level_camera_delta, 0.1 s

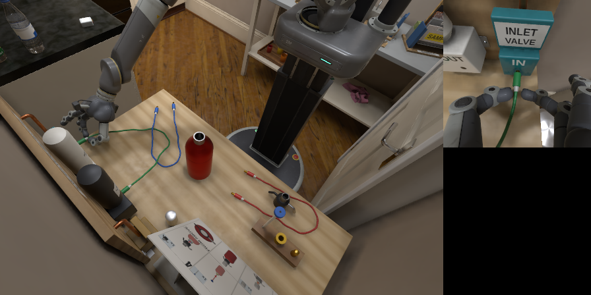R -435 741 484, -46 73 -51, -75 -1 66, 14, tips 0 -20 159, 30 107 170, 0 17 161, -30 108 169. Camera 792, 7 84 54, 100 -8 0

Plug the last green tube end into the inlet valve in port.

R500500500500500500498t500501499i500515489m500500499r500515489
